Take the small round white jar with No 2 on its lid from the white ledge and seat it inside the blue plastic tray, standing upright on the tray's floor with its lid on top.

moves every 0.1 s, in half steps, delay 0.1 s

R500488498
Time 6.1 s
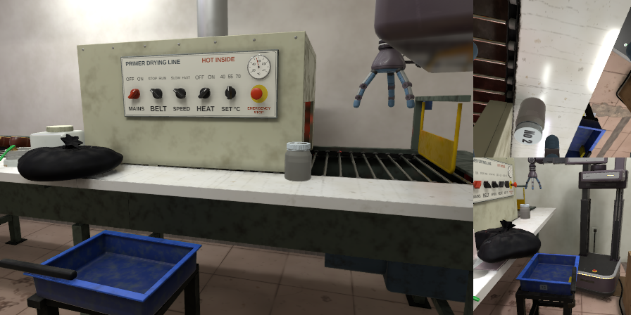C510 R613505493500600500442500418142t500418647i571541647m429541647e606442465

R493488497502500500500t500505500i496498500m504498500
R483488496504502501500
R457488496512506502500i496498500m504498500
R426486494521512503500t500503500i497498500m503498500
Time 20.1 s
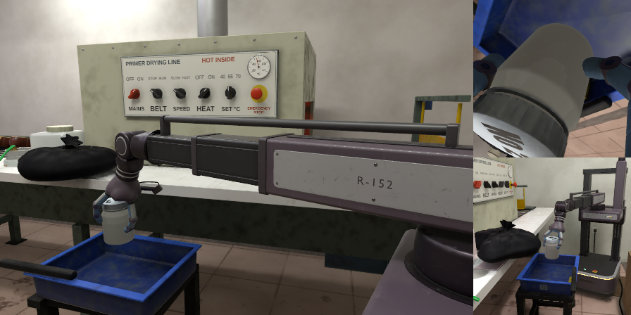C510 R420588473468591526481520404080t500443647i538517647m460522647e460532440

R502558498e491556507
R502558500e491556507
R502556500e491556507
R502556500e493556507
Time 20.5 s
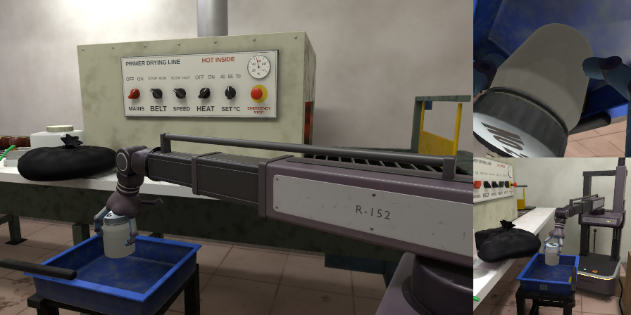C510 R420598473469591526481520404080t500443647i538517647m460522647e460542440

R502556498e493556505
R502556498e493556505
R500552498e493556505
R500544498e496556503
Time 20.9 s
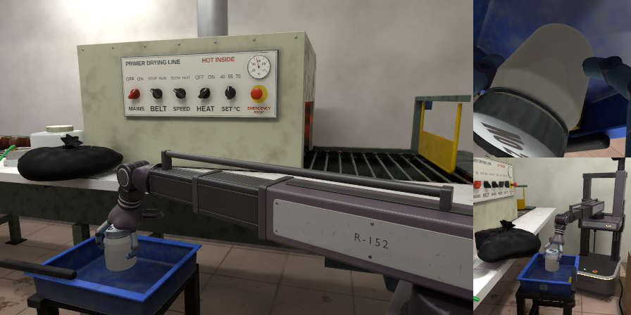C510 R420608473468591526481520404080t500443647i538517647m460522647e460552440

R500534498e498546502
R502520498e495532505
Re493516505
hold
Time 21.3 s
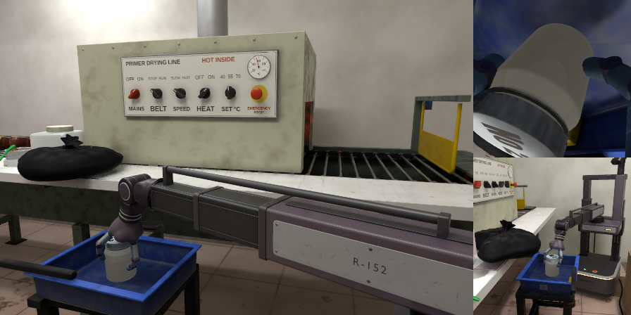C510 R419615473467591527481521404080t500443647i538517647m460522647e460559440

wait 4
R502494500
R502496500
R502498498
R500500498
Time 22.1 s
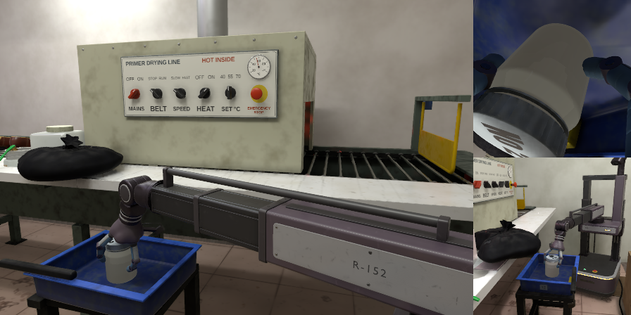C510 R420616473467591527481521404080t500443647i538517647m460522647e460559440

R500500498
R500502498
R502502498
R502502498
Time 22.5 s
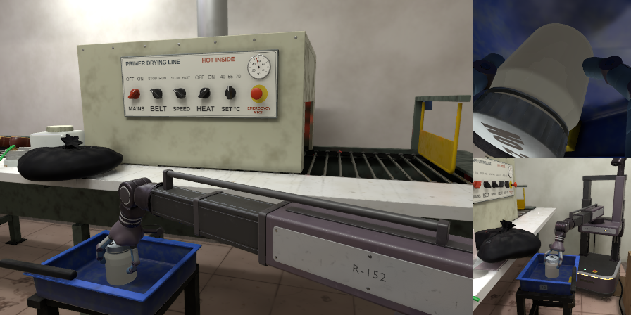C510 R419617473467591527481521404080t500443647i538517647m460522647e460561440

R502504500e495514505
R502504500e493514507
R500504500e493514507
R502490498e493500505
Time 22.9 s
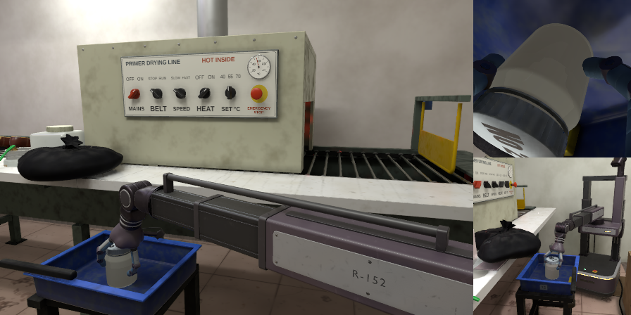C510 R420619473467591527481521404080t500443646i538517646m460522646e460563440

Re491496505
hold
hold
hold
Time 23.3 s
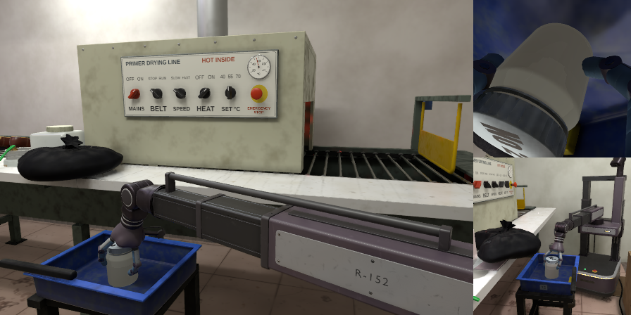C510 R420618473467591526481521404080t500443646i539517646m461522646e459562440

Rt499523498i489490497m520480493
R500500498t499511500i495495499m510491498
Rt500499500i500499500m500499500
R502500498i501500500m498500500
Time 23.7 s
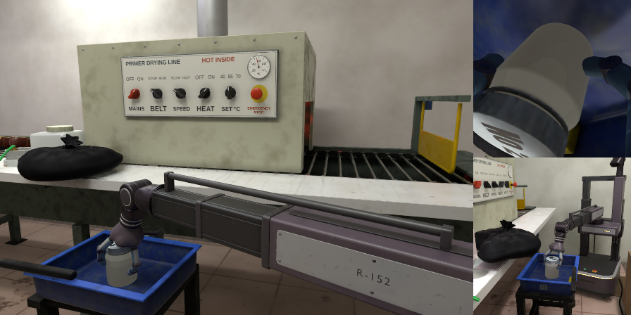C510 R420618473467591526481521404081t500443646i539517647m461523647e459562440

Rt500498500i501501500
Rt500498500i502501500m497500500
Rt500497500i503502500m497500500
Rt500492500i511508500m488506500
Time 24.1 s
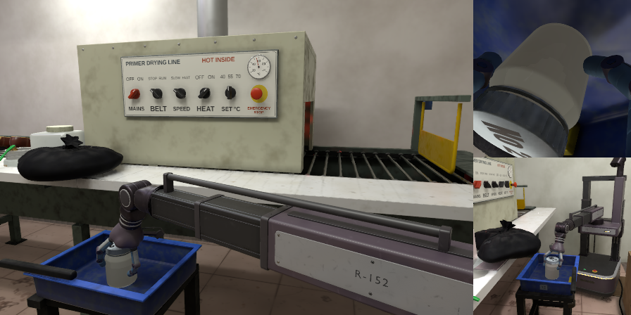C510 R420619473468591527481521404086t500439646i541518647m459524647e459562440

Rt500488500i516513500m485509500
Rt500488500i517514500m484510500
Rt500493500i512510499
Rt500499500
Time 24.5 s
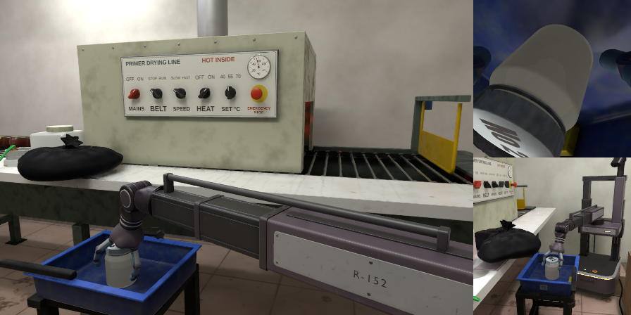C510 R420619473468591527481521404120t500426647i557531647m443533647e460562440

Rt500503500
Rt500504500i500501500
R500490498t500503500i500501500
R500482498e495488505
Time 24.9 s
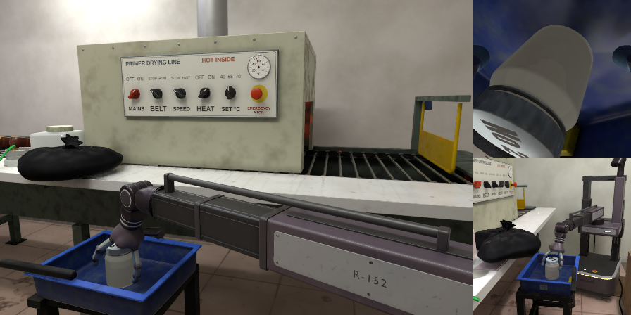C510 R420619473467591527481521404124t500429647i561535646m440535647e460562440

R500468498e495474505
R500454498e495460505
R500438498e498450502
R500426498e502444500
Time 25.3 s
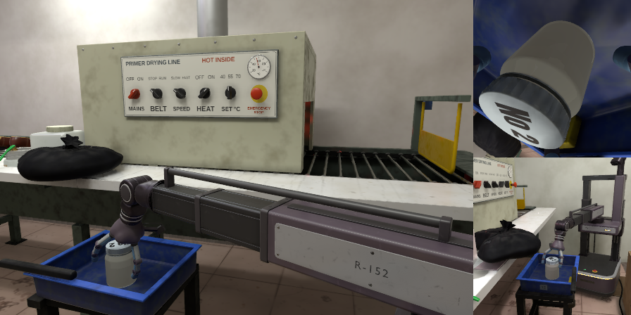C510 R420614473467591527481521404124t500430647i561535646m440535647e460559440

R500426498e502444502
R500426498e502444502
R500430498e499444506
R500430498e501444506
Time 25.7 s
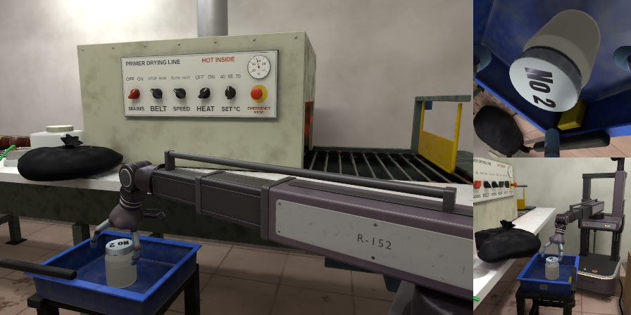C510 R420602473466590528480522404124t500430647i561535646m440535647e460547439

R500432498e499444508
R498432498e501444508
R497434496e501444508
R497432496e503444508
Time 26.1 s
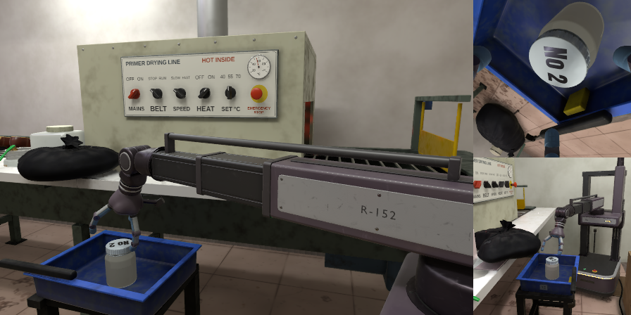C510 R420593473466590528480522404124t500430647i561535646m440535647e460539439

R497436496e505444509
R498436498e508444511
R498444498e506444513
R500454498e504450516
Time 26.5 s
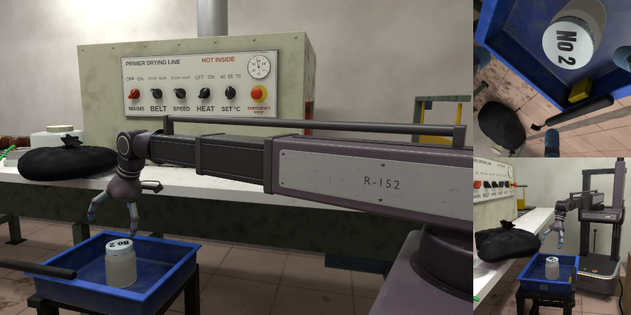C510 R420582473466590527480522404124t500430647i561535646m440535647e459527438

R500470498e504466516
hold
hold
hold
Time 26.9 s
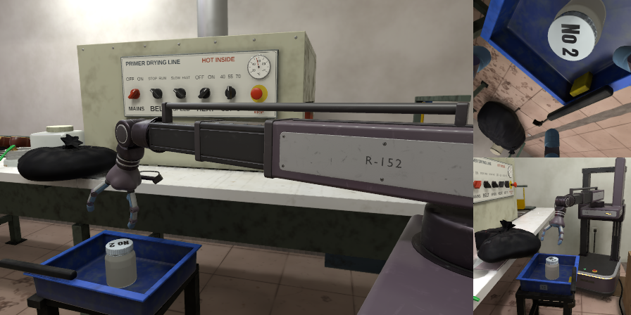C510 R420578473467591527481521404124t500430647i561535646m440535647e458522439

hold
hold
hold
hold
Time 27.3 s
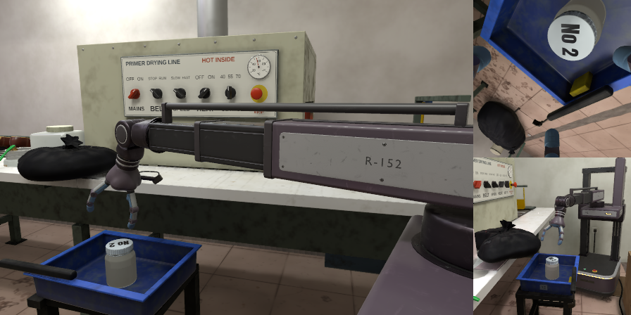C510 R420578473467591527481521404124t500430647i561535646m440535647e458522439

hold
hold
hold
hold
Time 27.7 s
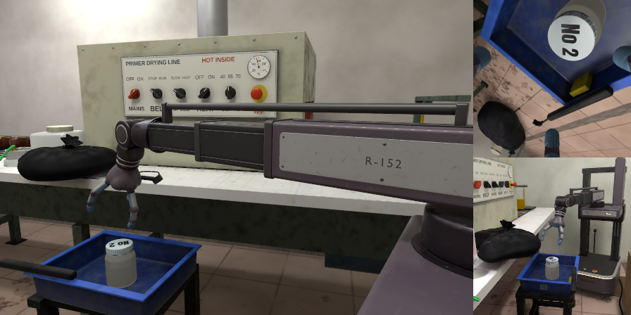C510 R420578473467591527481521404124t500430647i561535646m440535647e458522439

done
